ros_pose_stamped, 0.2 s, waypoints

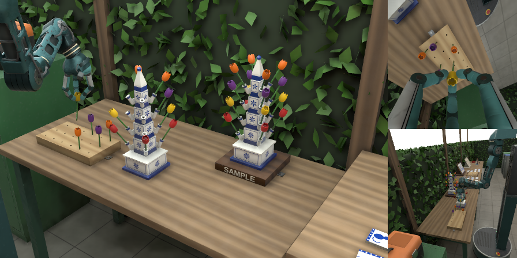R 401 144 244, -1 16 -99, -46 88 14, 18, tips 0 -18 152, 15 9 152, -15 9 153. Base. Camera -505 -1069 836, 71 54 -45, 60 -80 -1
pose: {position: {x: 0.4014, y: 0.1445, z: 0.2438}, orientation: {x: -0.237, y: 0.968, z: 0.078, w: 0.015}}
gripper: {position: 0.0183}
thumb: {thumb_x: 0.0000, thumb_y: -0.0178, thumb_z: 0.1522}
index: {index_x: 0.0151, index_y: 0.0087, index_z: 0.1522}
middle: {middle_x: -0.0149, middle_y: 0.0086, middle_z: 0.1525}
base: {forward: 0.0000, left: 0.0000, turn_left: 0.000}

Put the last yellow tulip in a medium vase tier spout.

pose: {position: {x: 0.4199, y: 0.0973, z: 0.2832}, orientation: {x: -0.153, y: 0.975, z: 0.150, w: 0.054}}
gripper: {position: 0.0035}
thumb: {thumb_x: 0.0000, thumb_y: -0.0100, thumb_z: 0.1485}
index: {index_x: 0.0048, index_y: 0.0026, index_z: 0.1467}
middle: {middle_x: -0.0041, middle_y: 0.0020, middle_z: 0.1469}
base: {forward: 0.0002, left: 0.0000, turn_left: 0.000}
